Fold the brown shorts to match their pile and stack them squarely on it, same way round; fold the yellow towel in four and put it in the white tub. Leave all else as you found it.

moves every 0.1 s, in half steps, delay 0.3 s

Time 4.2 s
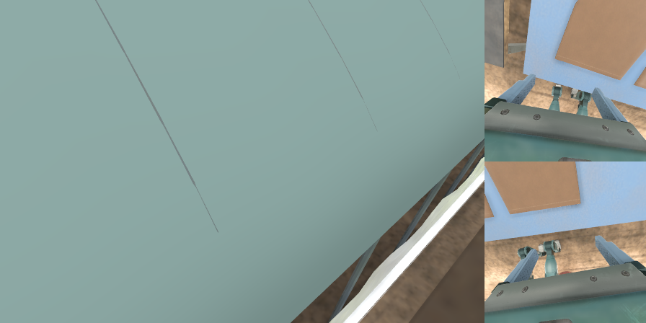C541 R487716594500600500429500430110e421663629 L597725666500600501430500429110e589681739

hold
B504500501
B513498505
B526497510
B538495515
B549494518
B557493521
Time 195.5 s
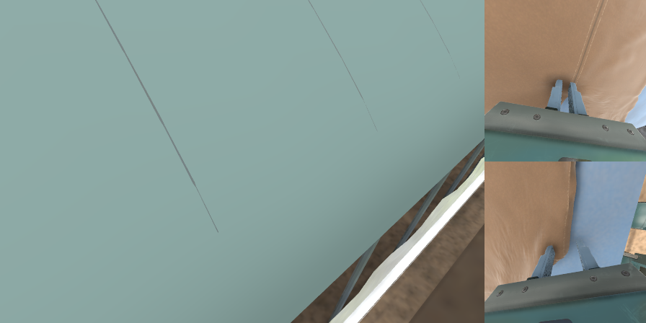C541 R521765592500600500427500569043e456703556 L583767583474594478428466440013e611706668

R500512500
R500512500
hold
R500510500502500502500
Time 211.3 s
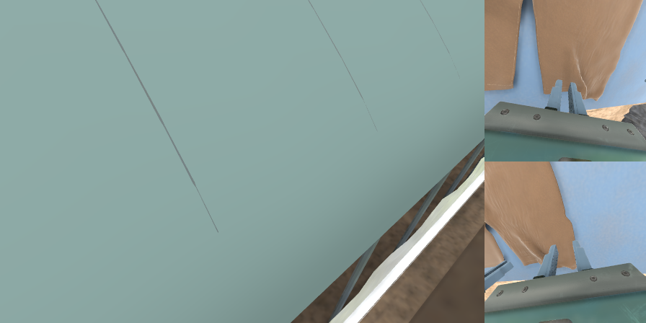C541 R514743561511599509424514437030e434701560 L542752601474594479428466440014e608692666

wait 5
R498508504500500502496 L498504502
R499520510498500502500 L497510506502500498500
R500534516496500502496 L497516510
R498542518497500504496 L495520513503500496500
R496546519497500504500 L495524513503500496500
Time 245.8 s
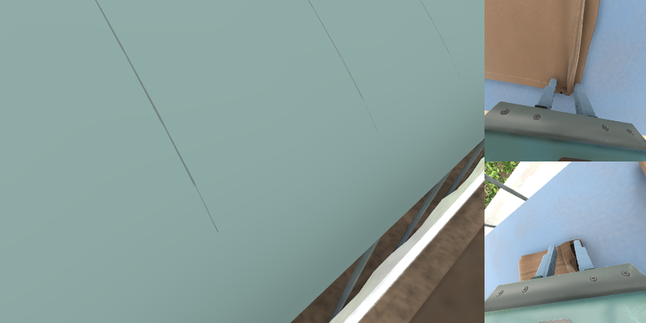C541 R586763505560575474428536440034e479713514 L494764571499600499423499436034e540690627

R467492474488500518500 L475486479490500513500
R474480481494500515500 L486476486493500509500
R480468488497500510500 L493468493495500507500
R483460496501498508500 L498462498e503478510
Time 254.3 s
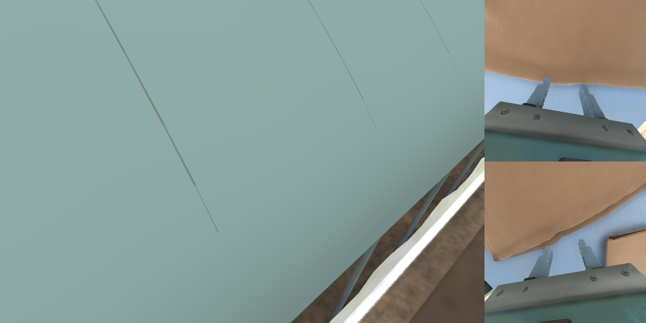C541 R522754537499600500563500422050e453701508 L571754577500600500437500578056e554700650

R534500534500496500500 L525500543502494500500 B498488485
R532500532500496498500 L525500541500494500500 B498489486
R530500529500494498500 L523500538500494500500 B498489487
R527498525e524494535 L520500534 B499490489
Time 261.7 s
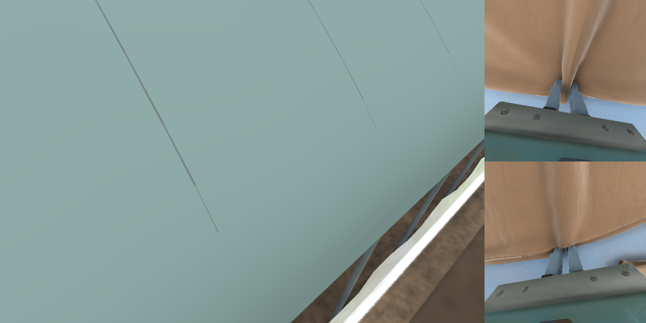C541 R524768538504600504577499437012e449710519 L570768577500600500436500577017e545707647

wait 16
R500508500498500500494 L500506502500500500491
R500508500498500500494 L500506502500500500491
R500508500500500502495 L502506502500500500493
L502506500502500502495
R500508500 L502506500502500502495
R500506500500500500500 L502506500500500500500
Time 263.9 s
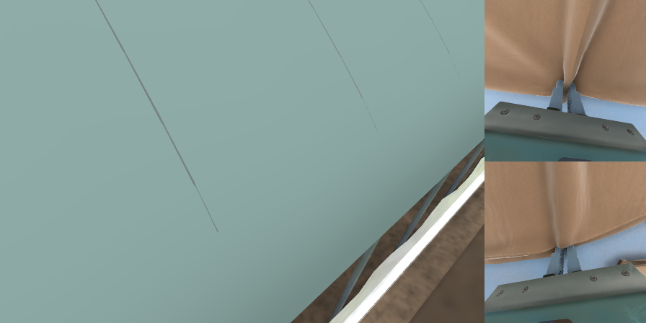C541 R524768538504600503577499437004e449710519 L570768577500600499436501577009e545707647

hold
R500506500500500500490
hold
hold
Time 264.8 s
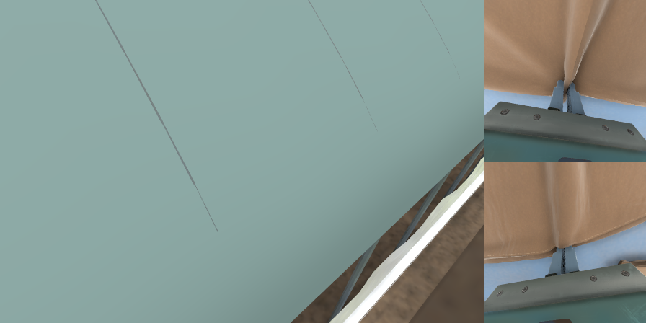C541 R524768538504600504577499437004e449710519 L570767577500600500436500577008e545707647

R502464500502504498500 L500464500e498484500
R502464500502504498500 L500466500
R500466502502504498500 L498464498
R500464502502504498500 L498464500
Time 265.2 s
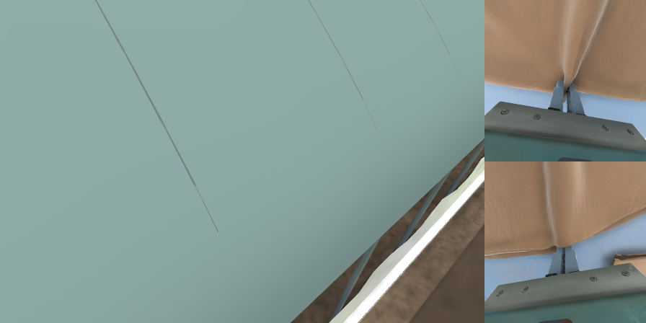C541 R524761539506600505575499434004e448706518 L570761577500600500436500577008e545705647

R500466502502504500500 L498466500
R502470500502504500500 L498470500
R502472502502504498500 L500474498
R500480500 L500478500
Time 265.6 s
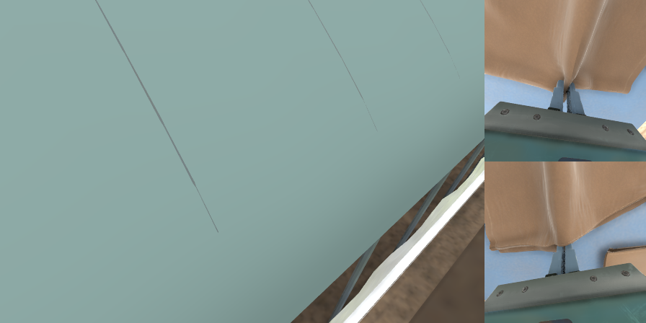C541 R524753539507600506573499432004e448703518 L570753577500600500436500577008e545703647

R500486500500502500500 L500484500
hold
hold
hold
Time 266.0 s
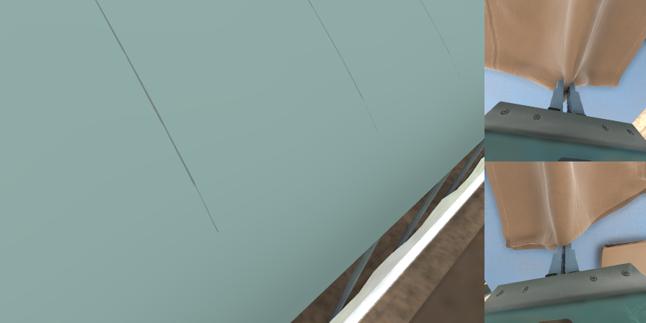C541 R525748539508599507572499430004e448700518 L570748577500600500436500577008e545702647

hold
R500490500 L500490500
R500478498500502498500 L498478498
R498464498498504498500 L498464498498500498500
R498458498498504498500 L498456498496500498500
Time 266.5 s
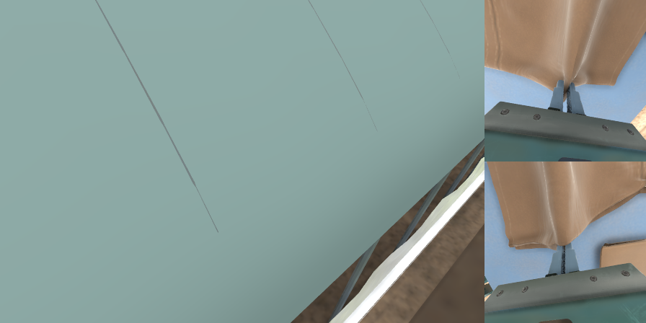C541 R525747539508599507572499430004e448700518 L570747577500600500436500577008e545701646

R498454498498504498500e496468502 L498452498496500498500
R498452496498504496500 L498454496498500498500
R497452494498504496500 L497452494498500496500
R498454496498504498500 L496454497
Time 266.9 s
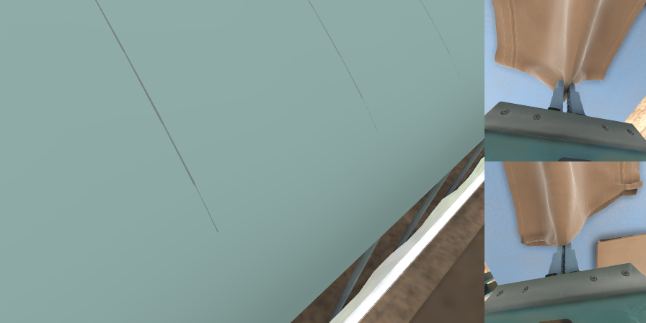C541 R524739539509599505570497428004e447695518 L570738576501600498436502577008e545699646

R498452496496504498500 L498452496496500497500
R498452496493504495500 L497452494493500495500
R497452492493506493500 L497452492491500495500
R497454490493506493500 L497452492491500493500
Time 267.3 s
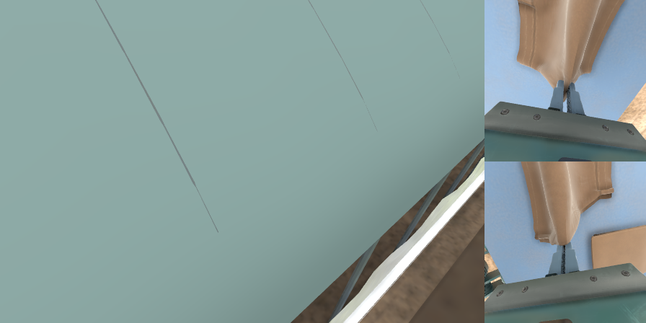C541 R524728538511599503567494426004e446689519 L569728575504600496436505577008e545696645

R497454490491504493500 L497454490491500493500
R497454488491504493500 L497454488491500493500
R499458488493504493500 L497458488491500493500
R499464488493504495500e490474503 L499462490493500495500e496482498
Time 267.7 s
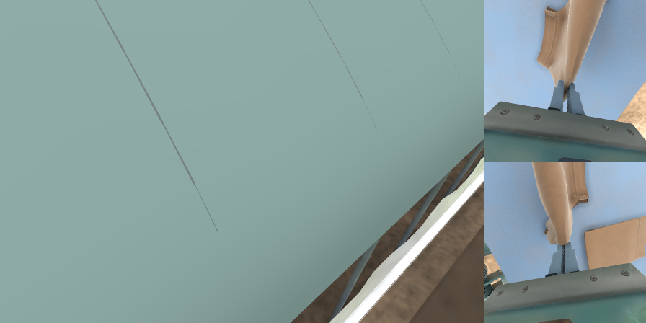C541 R523718536517599496564486425004e444684519 L569718573509599490437513576008e545694645

R497472492496504497500e492478503 L499472494496500497500
R497480494498504496500e494486501 L498480496496500497500
hold
L500496498
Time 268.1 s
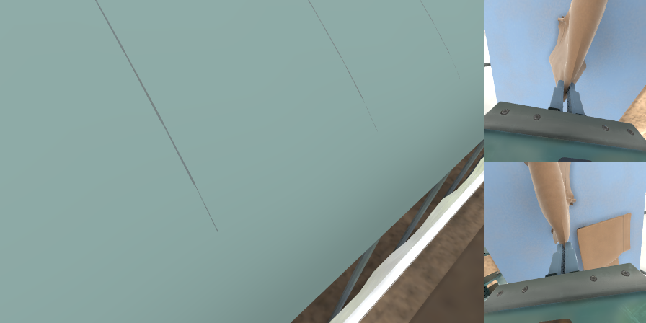C541 R523710534520598491561480424004e442679519 L569711571512598485437519575008e544690644

hold
hold
hold
R500498500
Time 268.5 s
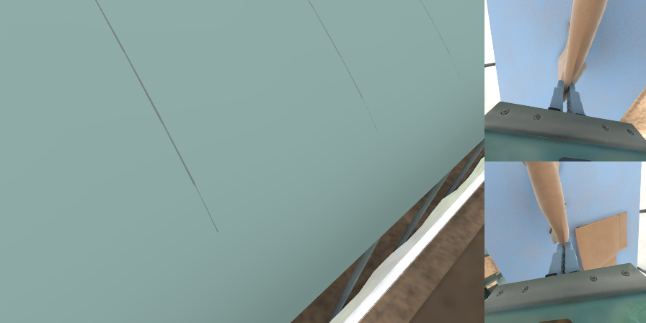C541 R523709533521597491561480423004e442678519 L568709571513598484438521575008e544690644

hold
hold
R500492500e500492500 L500492500e500492500
R500478500e500476500 L500476500e500476500
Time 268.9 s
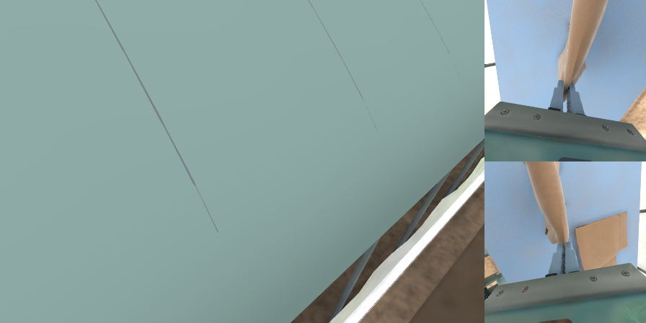C541 R523709533521597491561480423004e442678519 L568709571513598484438521575008e544690644

R500460500e500462502 L500460500e500462500
R498450500e500456504 L498450500e500456498
R500452500e500458504 L500452500e500458498
R500456502e500458502 L500456500e500460498
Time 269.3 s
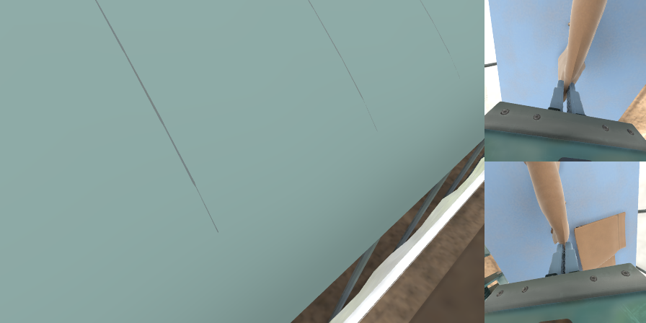C541 R523705533521597491561480423004e442674520 L568705571513598484438521575008e544686644

R500462500e500460498 L500462502e500460502
R500474500e499466494 L500474502e501466506
hold
R500500500
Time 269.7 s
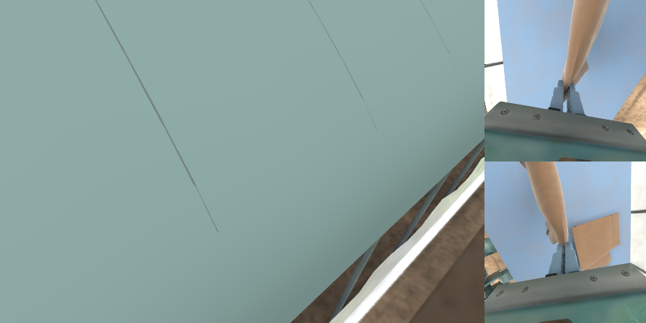C541 R523695533521597491561480423004e442665520 L568695571513598484438521575008e544677643

hold
hold
hold
hold
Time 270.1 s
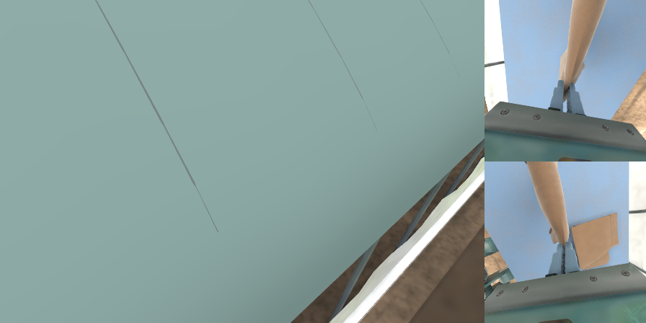C541 R523694533521597491561480423004e442663519 L569694571513598484437521575008e544675644

hold
hold
hold
hold
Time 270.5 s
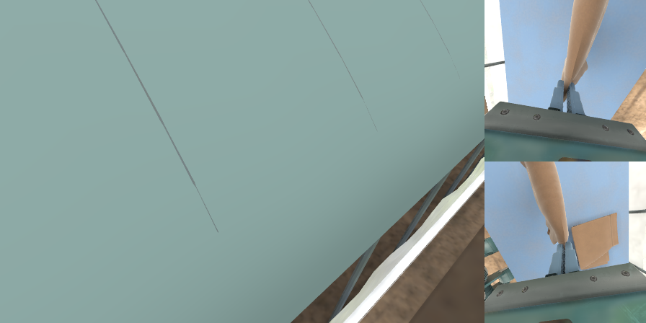C541 R523694533521597491561480423004e442663520 L569694571513598484438521575008e544675644

hold
hold
hold
hold
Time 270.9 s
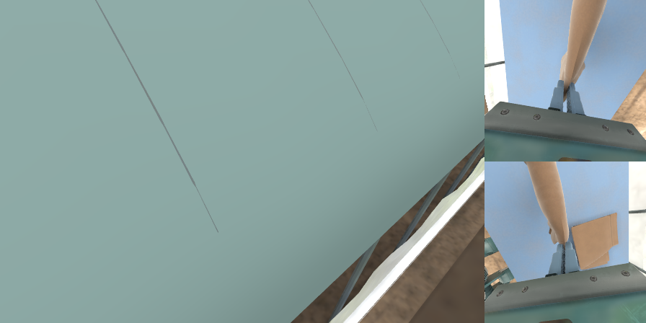C541 R523694533521597491561480423004e442663520 L569694571513598484438521575008e544675644

hold
hold
hold
hold
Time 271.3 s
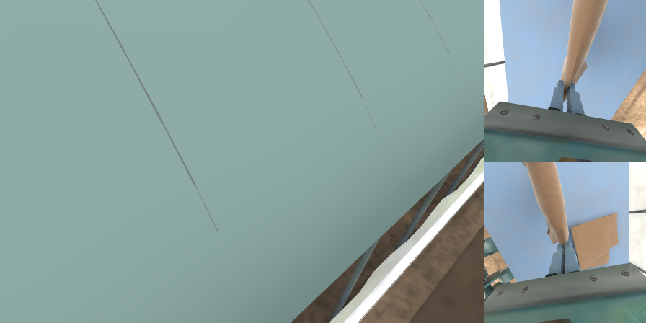C541 R523694533521597491561480423004e442663520 L568694571513598484438521575008e544675644

hold
hold
hold
hold
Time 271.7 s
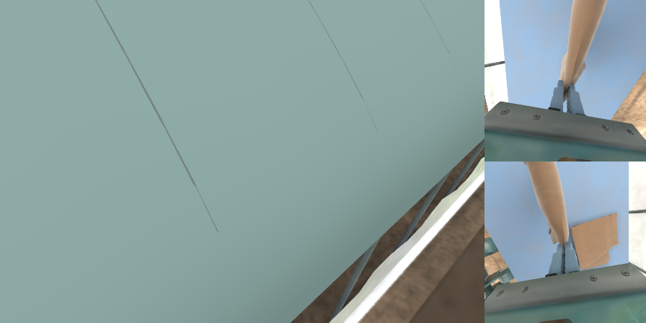C541 R523694533521597491561480423004e442663520 L568694571513598484438521575008e544675644

hold
hold
hold
hold
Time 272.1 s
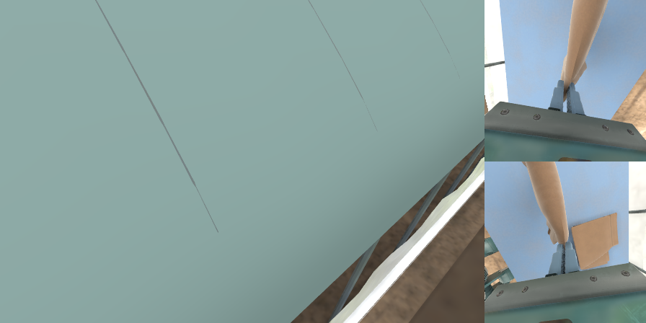C541 R523694533521597491561480423004e442663520 L568694571513598484438521575008e544675644

hold
hold
hold
R497498488496500498500 L497498488498500498500
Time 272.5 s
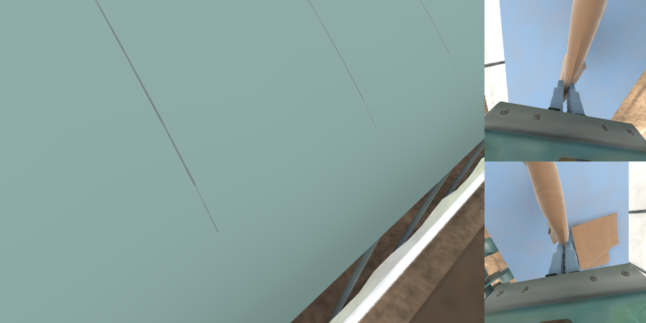C541 R523694533521597491561480423004e442663520 L568694571513598484438521575008e544675644

R491498475494500497500 L491498475494500497500
R487498459491500493500 L487498459491500493500
R486500449489502491500 L486498449491500491500
R487498445489502491500 L487498445489500489500
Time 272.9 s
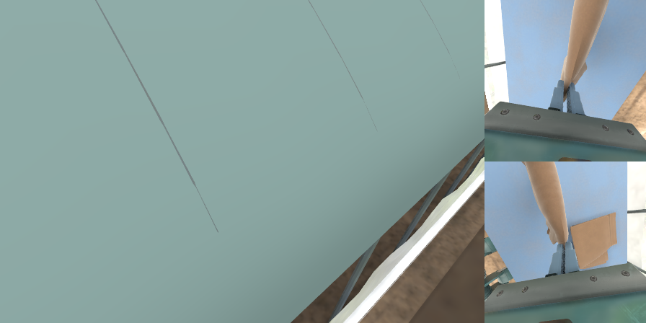C541 R522694531522597489561477424004e441662518 L568694568514597482438523575008e544675643

R487498443489502491500 L487498445487500490500
R487498445489502491500 L487496445487500491500
R487498445487502491500 L489496443489500491500
R489498443487500491500 L491498443489500491500
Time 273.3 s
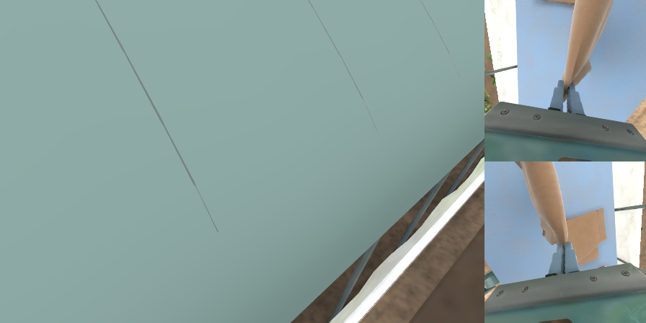C541 R520694519528594481558467425004e435663510 L565694557521594475440533573008e545674638

R491498443489500491500 L491498445489500491500
R491498443489502491500e471498475 L491498445489500489500e499490474
R491498443487502491500e469496477 L491498445487500490500
R493498444487502491500 L491496445487500490500
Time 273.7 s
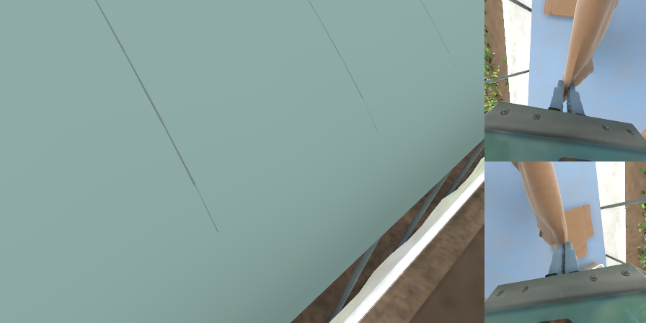C541 R517694507534590473555457428004e429663503 L563694545527591468442542570008e545673632

R493498444489502491500 L493498444489500491500
R493498444489502491500 L495498442489500491500
R495498442489500491500 L495498442489500491500
R495498444487500491500 L495498444489500489500
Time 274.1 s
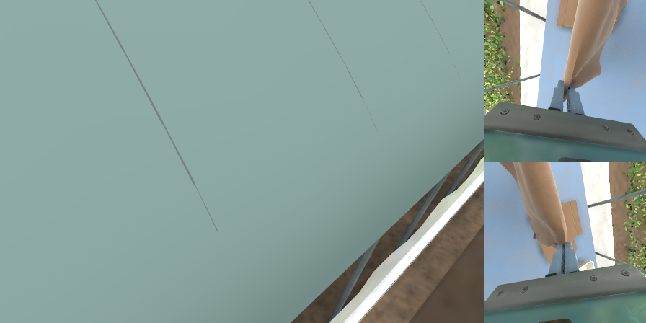C541 R516693495539585465551448432004e423664499 L561693533533585460445552566008e545672625

R497498444487502490500 L497498444487500490500
R497498444487502490500 L497498444487500490500
R497498442489502491500 L497498444487500491500
R497498442489502493500 L497498444489500491500
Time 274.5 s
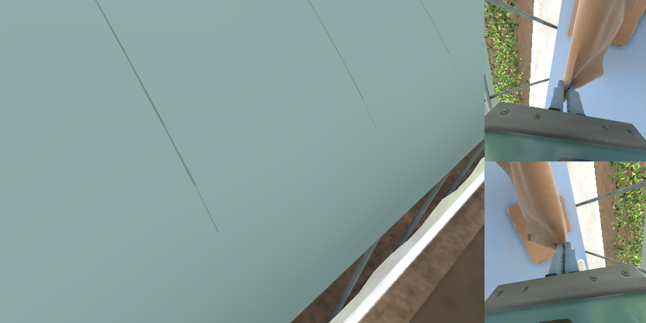C541 R515693483544579457547439436004e418665494 L561693521539579453449561561008e544672617

R497500444489500491500 L499498444489500491500
R499500444487500491500e483504490 L499500444489500491500e490496465
R499498444487502491500 L499500444489500489500
R501496443489502491500 L500498446489500489500
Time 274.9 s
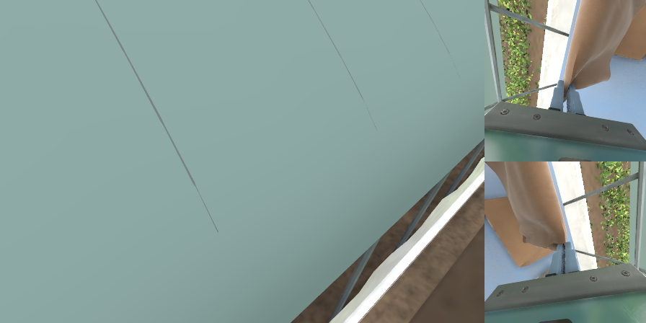C541 R515693471549572451543431441004e414668491 L560693508544573447453569556008e542673609

R502500445489500491500 L500500446489500491500
R501502443489500491500 L502500445489500491500
R501502443487502491500 L504500445489500489500
R504500445487502491500 L506502445487500490500
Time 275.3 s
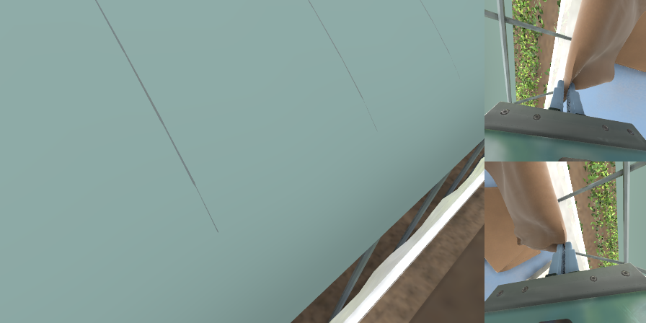C541 R515693459552565445538424447004e412670490 L560693496548565442458576550008e540673601

R508500445487502490500 L506500445487500490500
R510500444485502490500 L508500447484500488500
R510500446485500490500 L510500446484500488500
R514500450485500490500 L514502448484500488500
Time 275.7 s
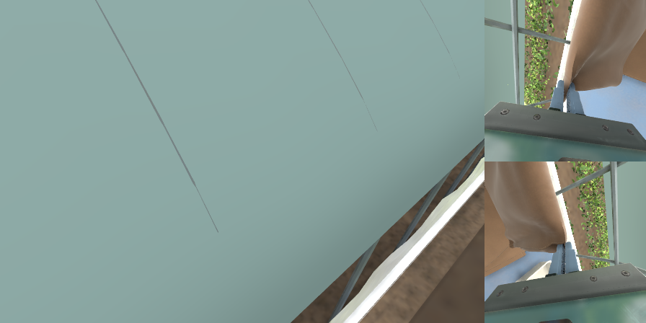C541 R516694446556556439532417454004e411673488 L562694484553557437464582544007e536675593

R516502450485502490500 L518502450486500488500
R518502450485502490500 L520502451487500490500
R520504449485500492500e525516509 L520504451487498490500
R522504449485500492500e532514514 L520504451487498490500
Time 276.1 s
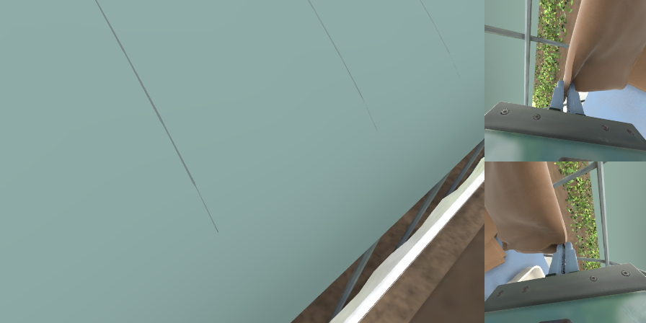C541 R519694435559545433526411463003e414677488 L565694473557545431472589535007e532679585

R522504451485500492500 L523506453486500488500
R521504457485500492500 L524506461486500488500
R518504466485502492500 L520506467487500490500
R514504478487502493500 L514502478489500493500
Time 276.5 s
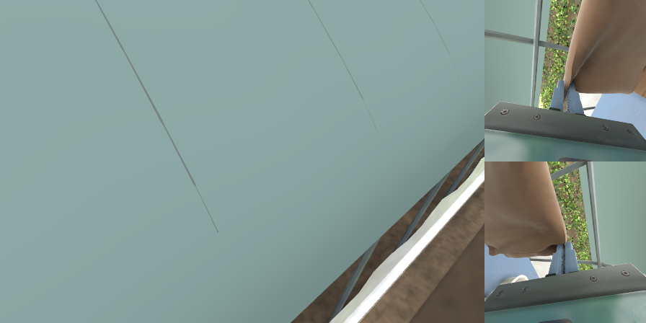C541 R524695424561534429520406473003e420681491 L569695462560534428478594526007e525683576

R510502487491500495500 L509502487493500495500
L505500495
L502498498498500498500
hold
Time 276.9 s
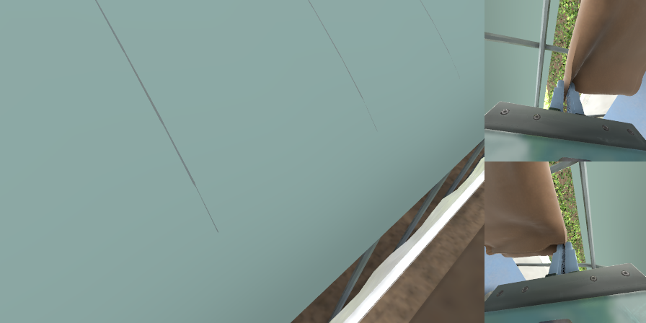C541 R527696419562524426516403481003e426685494 L573696457562525426484597519007e520686570

hold
hold
hold
hold
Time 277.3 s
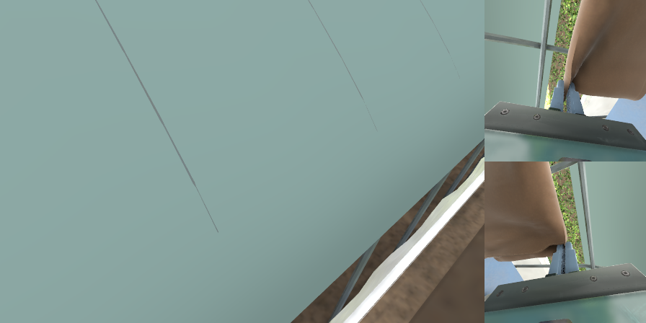C541 R527696419563524426515403482003e427685495 L573696456562524425484597519007e520687570

hold
hold
hold
hold
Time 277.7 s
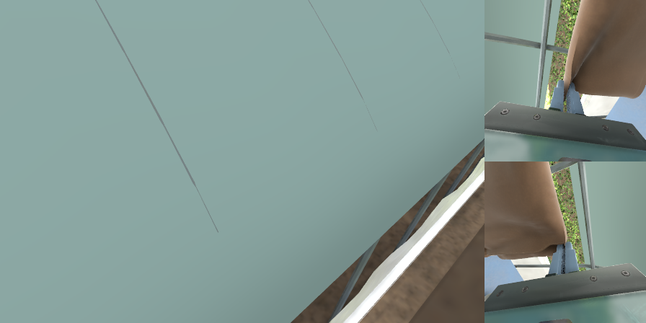C541 R527696419563524426515403482003e427685495 L573696456562525425484597519007e520687570

hold
hold
hold
hold
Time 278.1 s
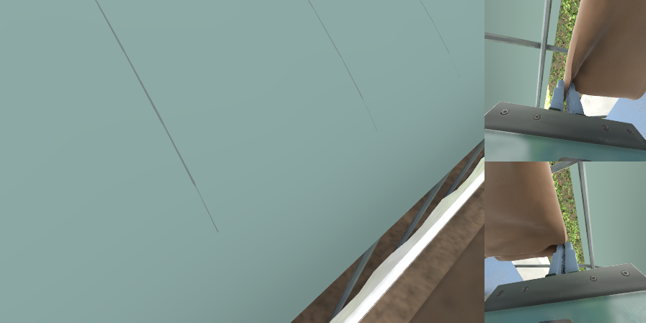C541 R527696419563524426515403482003e427685495 L573696456562525425484597519007e520687570

hold
hold
hold
hold
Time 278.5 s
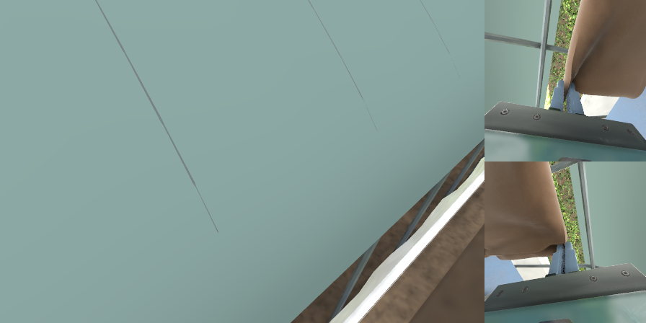C541 R527696419563524426515403482003e427685495 L573696456562525425484597519007e520687570

hold
hold
hold
hold
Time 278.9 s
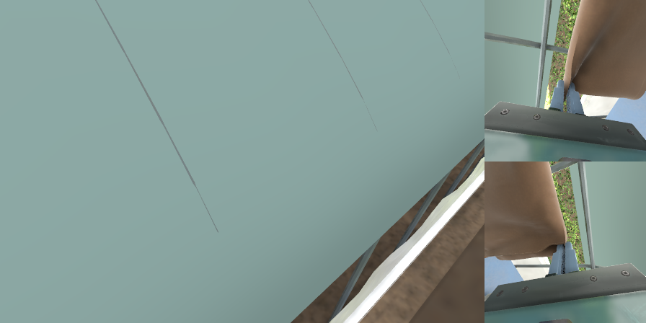C541 R527696419563524426515403481003e427685495 L573696456562525425484597519007e520687570

hold
hold
hold
hold
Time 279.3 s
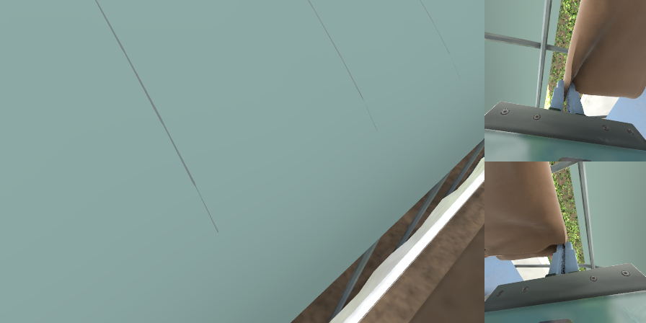C541 R527696419563524426515403482003e427685495 L573696456562525425484597519007e520687570

hold
hold
hold
hold
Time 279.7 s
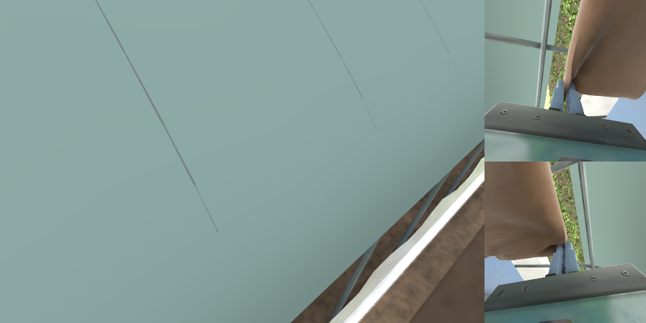C541 R527696419563524426515403481003e427685495 L573696456562525425484597519007e520687570

hold
hold
hold
R495502505 L495502507
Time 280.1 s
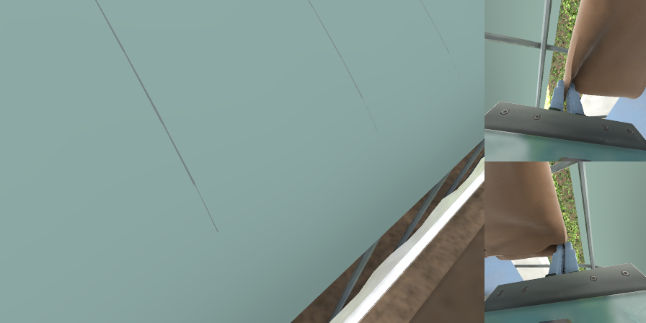C541 R527696419563524426515403481003e427685495 L573696456562525425484597519007e520687570

R489504511504500498500 L490504513
R484510520507500493500 L484508520e532494528
R479514525507500491500 L481512524500500500500e532490532
R479522525507500495500 L481520524502500502500e528496531
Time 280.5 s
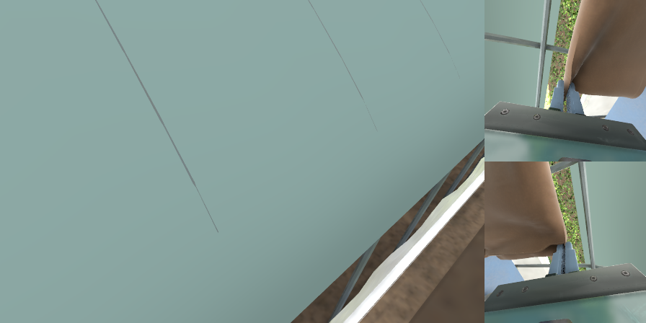C541 R526697420563525426515403480003e424685493 L572697458562525425484597519007e522687572

R481526522508500497500 L483526522e523504523
R484528520506500499500 L486528518502500504500e518512518
R484532518504500502500 L486532516504500503500e514514514
R484534518504500503500 L486532516504500503500e512508513
